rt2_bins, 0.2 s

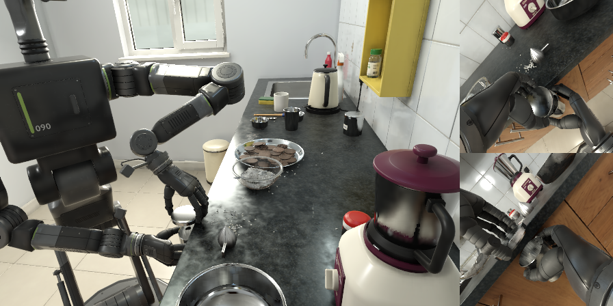R 364 220 854, 3 100 -9, 100 -3 0, 68, tips 15 6 124, 21 88 125, 4 89 125, -12 89 121, -28 89 109. L 356 209 928, 0 -1 -100, -82 -57 0, 72, tips 14 -2 124, 22 -89 125, 4 -89 125, -13 -82 121, -28 -84 109. Camera 980 -40 1410, -76 50 -42, 57 82 -6

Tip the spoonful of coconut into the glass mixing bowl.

0 128 128 128 128 128 128 114 128 128 128 128 128 128 128 128 128 128 128 128 128 128 128 126 126 130 128 128 128 104 128 128 128 128 128 128 128 128 128 128 128 128 128 128 128
